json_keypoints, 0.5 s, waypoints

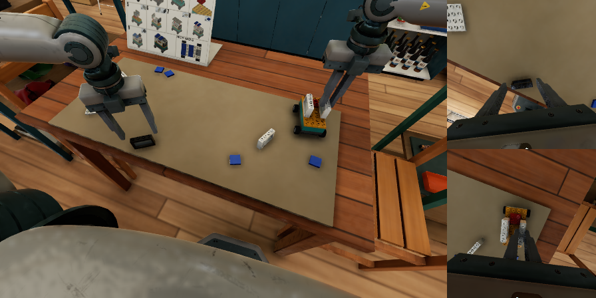R 618 -162 113, 0 0 -100, 11 -99 0, 14. L 391 355 72, 0 0 -100, 50 -86 0, 81. Base. Camera 122 20 514, 52 15 -84, 27 -96 0
{"right": {"points": [618.4, -162.3, 232.5, 616.5, -145.0, 112.6, 620.2, -179.3, 112.5]}, "left": {"points": [390.2, 355.4, 192.0, 416.2, 311.4, 72.2, 365.1, 399.0, 71.8]}, "base": [0.0, 0.0, 0.000]}

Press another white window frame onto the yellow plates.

{"right": {"points": [618.6, -162.6, 217.0, 617.4, -152.4, 97.0, 619.6, -172.3, 97.0]}, "left": {"points": [390.2, 355.6, 192.1, 416.3, 311.4, 72.3, 365.1, 399.0, 71.9]}}
